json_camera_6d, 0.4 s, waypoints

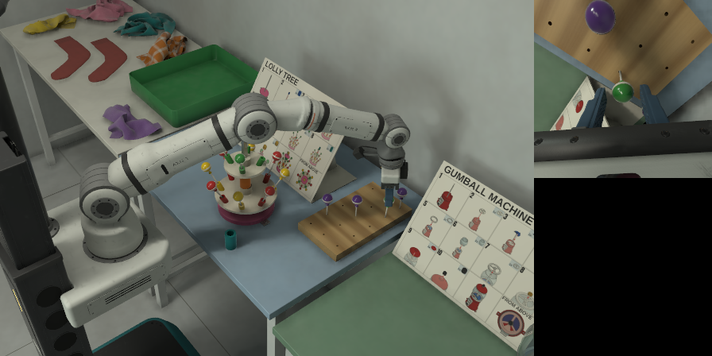R 340 50 1646, 9 76 65, 17 -65 74, 43. Base. Camera 1191, 0 -77 -64
{"arm": {"position": [0.340, 0.050, 1.646], "rotation": [-0.982, -0.045, 0.185, 0.170, -0.651, 0.740], "gripper": 0.043}, "base": [0.000, 0.000, 0.000]}

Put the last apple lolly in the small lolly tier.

{"arm": {"position": [0.341, 0.063, 1.657], "rotation": [-0.982, -0.044, 0.186, 0.170, -0.652, 0.739], "gripper": 0.021}, "base": [0.000, 0.000, 0.000]}
